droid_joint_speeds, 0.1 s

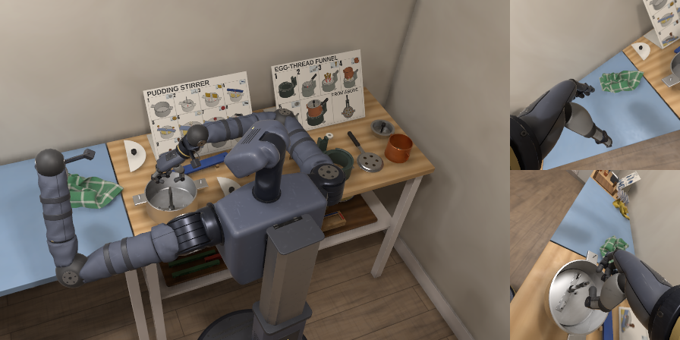R joints 86 9 -84 99 76 -60 18, 431 158 158, -1 0 -100, 27 96 0, 18, tips 17 23 106, 17 70 108, 6 43 74, -10 40 66, -21 39 59. L joints 32 69 26 109 75 -115 9, 400 493 332, 0 0 -100, -100 0 0, 96, tips 15 12 123, 21 -106 124, 4 -106 125, -13 -107 122, -28 -104 102. Torso joints 703. Base. Camera -761 517 1520, 60 -35 -72, -45 -89 6

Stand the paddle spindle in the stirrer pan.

[0.00, 0.00, 0.00, 0.00, 0.00, 0.00, 0.00, 0.75, 0.005, -0.055, 0.065, 0.006, 0.076, 0.075, -0.005, 0.025, 0.114, 0.000, 0.000, 0.000, 0.000, 0.000, 0.000, 0.00, 0.00, 0.00, 0.00, 0.00, 0.00, 0.00, 0.00, 0.000, 0.000, 0.000, 0.000, 0.000, 0.000, 0.000, 0.000, 0.000, 0.000, 0.000, 0.000, 0.000, 0.000, 0.000, 0.000, 0.000, 0.000, 0.00]
